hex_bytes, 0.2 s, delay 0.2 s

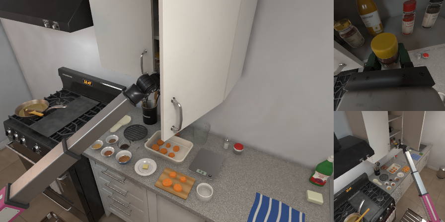R 13 506 1012, 57 17 80, 82 1 -58, 42. Camera 1098, 0 58 81, 100 0 0

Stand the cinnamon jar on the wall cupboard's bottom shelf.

7FE80289E800800800A99
